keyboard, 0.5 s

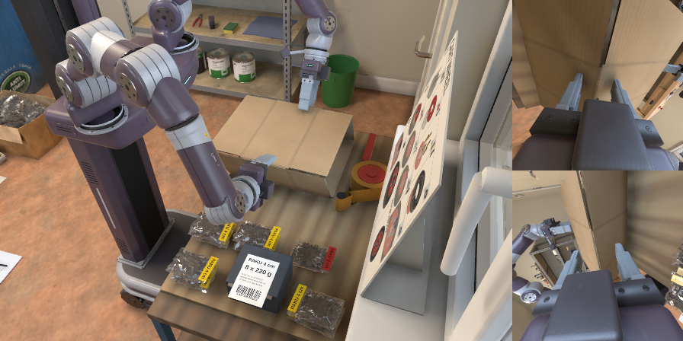R -14 698 720, 36 43 83, -16 90 -40, 63. L 102 709 1002, -21 84 -51, -32 -55 -77, 55. Base. Camera 896, -4 69 72, 100 6 0

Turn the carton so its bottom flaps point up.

R> d24 f32 w59 i16 l6 L> d38 r12 w91 k18 j7
